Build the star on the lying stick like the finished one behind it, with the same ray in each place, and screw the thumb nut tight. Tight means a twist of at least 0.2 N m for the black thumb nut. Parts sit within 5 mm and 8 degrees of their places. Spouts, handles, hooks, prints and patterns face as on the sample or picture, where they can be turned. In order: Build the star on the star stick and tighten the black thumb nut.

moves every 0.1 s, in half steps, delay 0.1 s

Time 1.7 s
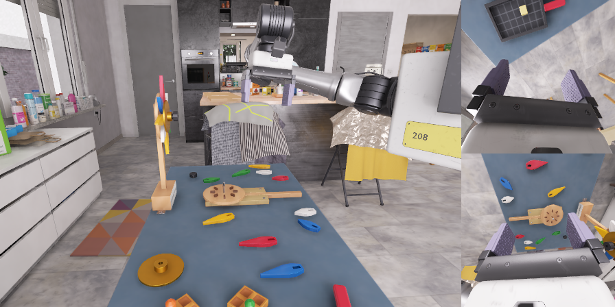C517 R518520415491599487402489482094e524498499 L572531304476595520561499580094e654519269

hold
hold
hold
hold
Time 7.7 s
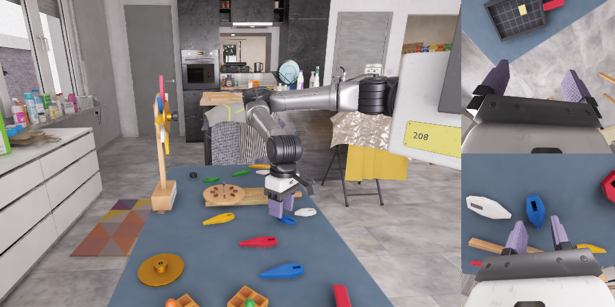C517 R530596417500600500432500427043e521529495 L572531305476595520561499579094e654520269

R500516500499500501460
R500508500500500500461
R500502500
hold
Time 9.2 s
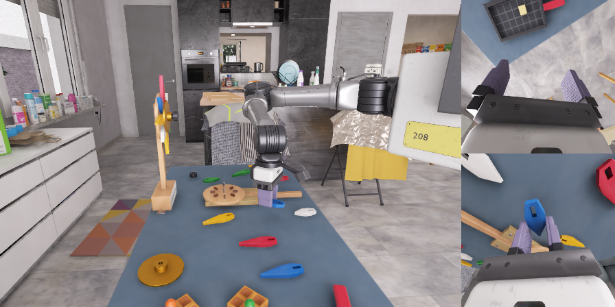C517 R520589421500600500456500410028e522523500 L572531304476595520561499579094e654520269

R459500515500464500500
R459500515501464501500
R459500515501462501500
R459502515500462500500
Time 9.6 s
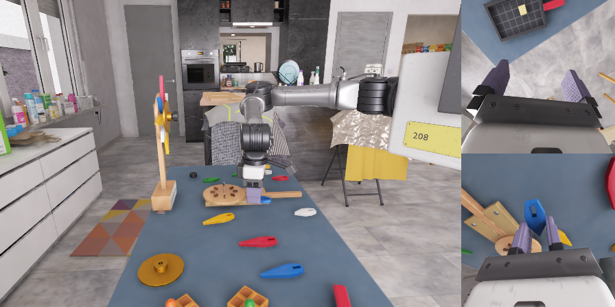C517 R511588424500600500483500401028e523523502 L572531305476595520561499579094e654520269

R459500515500464500500
R459500515500464500500
R459500515500462500500
R459500515500462500500e499490499
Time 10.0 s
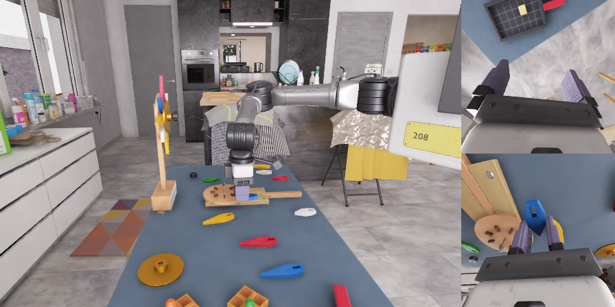C517 R502588427500600500512500401028e524523503 L572531305476595520561499579094e654520269

R459500515499464501500e500492500
R457500513499464501500
R459502515500462500500
R459500515501462501500
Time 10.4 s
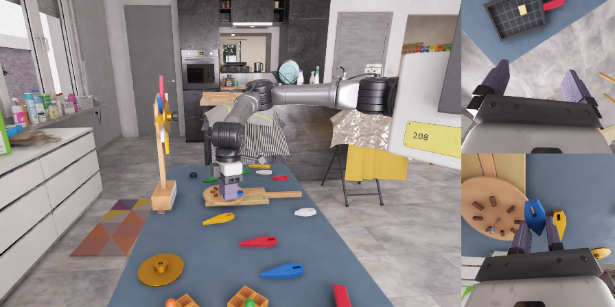C517 R493588430500600500539500408028e524522503 L572531305476595520561499579094e654520269

R459498515501464501500
R459498515500464500500
R463500513500466500500
R469502511500472500500
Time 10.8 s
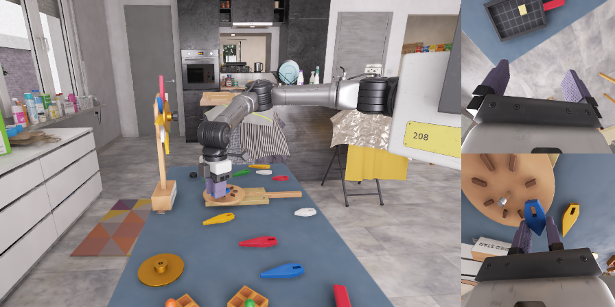C517 R483588433500600500563500423028e523522502 L572531304476595520561499579094e654520269

R480508505500482500500
R490512504500490500500
R497510503
hold
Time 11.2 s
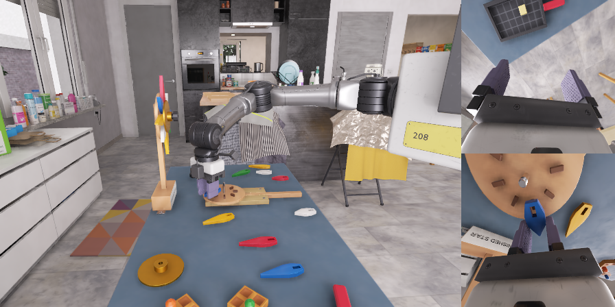C517 R478590435500600500575500434028e522523501 L572531304476595520561499579094e654520269

hold
R500500500
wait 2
R500504500
R499508499
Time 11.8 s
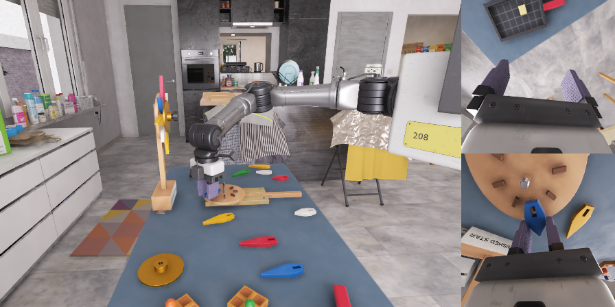C517 R478591435500600500575500433028e522523501 L572531305476595520561499579094e654520269

R500512497501500501500
R501514499
R500514500
R500510500
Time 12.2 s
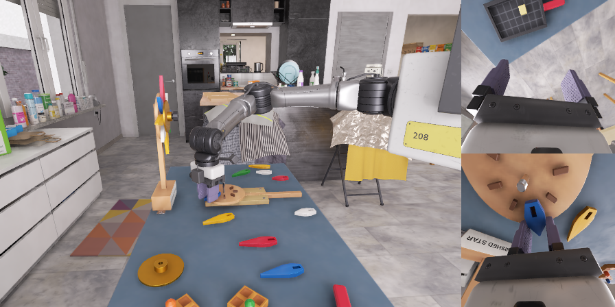C517 R478593435500600501575501433028e522524500 L572531304476595520561499579094e654520269

hold
hold
R500502500500500500510
R500502500500500500505
hold
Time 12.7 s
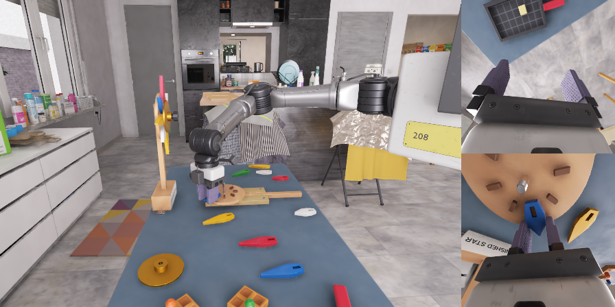C517 R478594435500600501575501433028e522524500 L572531305476595520561499579094e654520269

hold
hold
hold
hold
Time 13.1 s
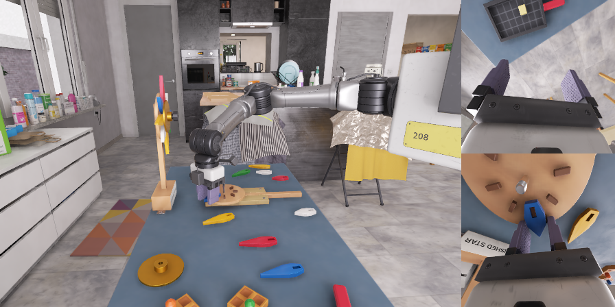C517 R478594435500600501575501433033e522525500 L572531304476595520561499579094e654520269

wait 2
R500484500500500500510
R501468501
R508454514500504500500
R519448534500510500500
R533462560500520500500
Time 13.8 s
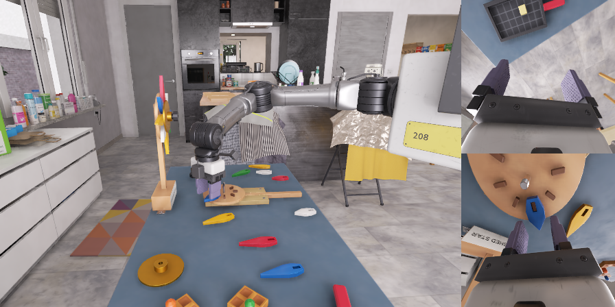C517 R479588436500600501574501433043e523522502 L572531304476595520561499579094e654520269

R545484582499526499500e545488579
R552498592499530499500
R553500593500532500500
R553500593500530500500
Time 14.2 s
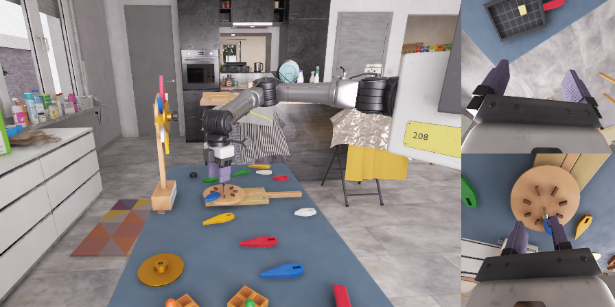C517 R488583452500600500560500420043e533520519 L572531305476595520561499579094e654519269

R553500593500530500500
R555502594501532499500
R555502594500532497500
R553500593499530499500
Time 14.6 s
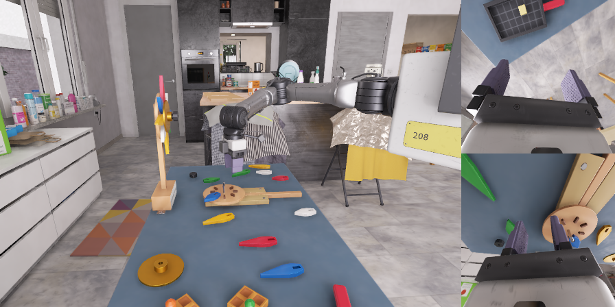C517 R500583473499600500539501408043e550521536 L572531305476595520561499579094e654520269

R552502594500530500500e595504553
R552508594500530500500e598508547
R552514592500532500500e597508540
R552524592500530500500e596504533
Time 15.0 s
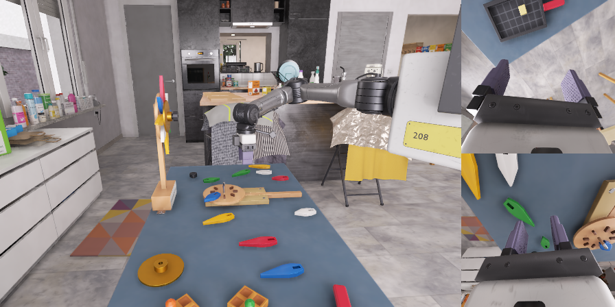C517 R512583494500600500517500401043e571522548 L572531305476595520561499579094e654519269

R552530589501528499500e587502524
R548530582500528500500e577498517
R540528570500524500500e563498511
R526520547500516500500e542500506
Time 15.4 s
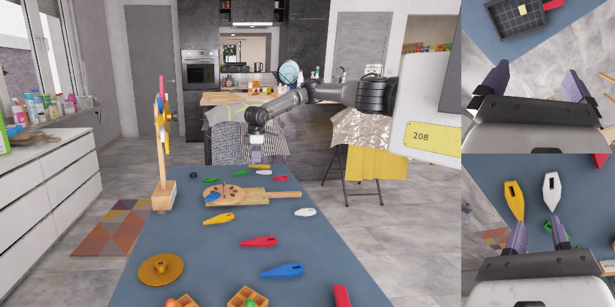C517 R524590516500600500492499400043e594522555 L572531305476595520561499579094e654520269

R512512524500508500500e518500502
R503506509e507498502
Re500500500
hold
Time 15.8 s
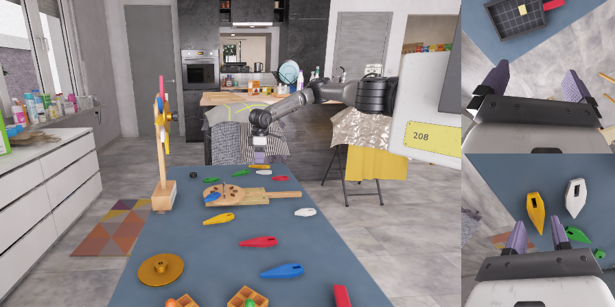C517 R526593521500600499486499401043e597522555 L572531304476595520561499579094e654520269

R500500500
hold
hold
R500506500
R500514500
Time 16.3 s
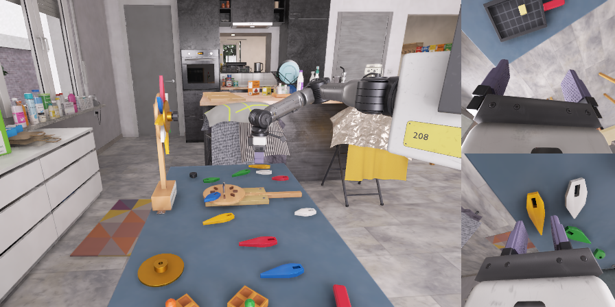C517 R526593521500600500486500401043e596522555 L572531304476595520561499579094e654519269

R500524500501502499500
R500530500501502499460
R500524500500500500460
R501516501500500500460
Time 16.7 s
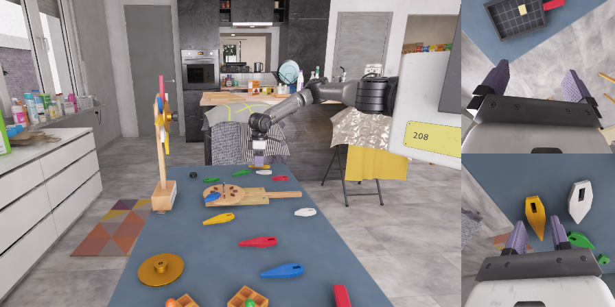C517 R526597521500600500485500401043e594522555 L572531304476595520561499579094e654519269

R501508501
hold
R499500499499500501465
hold
